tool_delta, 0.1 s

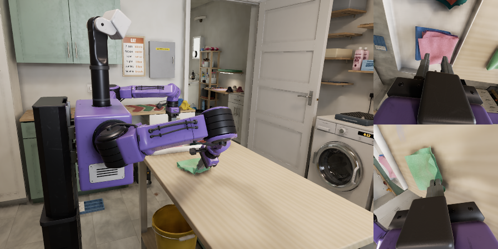R 77 478 1109, -30 76 57, 36 64 -68, 2. L -77 385 1466, 0 100 0, 40 0 -92, 32. Base. Camera 1357, 1 24 97, 100 -2 0

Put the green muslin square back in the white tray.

R500502501500500500498 L500500500 B500500500
